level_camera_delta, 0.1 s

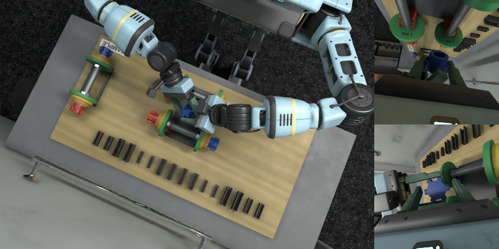R 0 940 151, 38 58 -72, -69 70 19, 72. L -3 941 155, -69 70 19, -36 -11 -93, 51. Base. Camera 1160, -1 99 12, 100 1 0

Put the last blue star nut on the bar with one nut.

R499500501 L501501499499501500490 B500500500
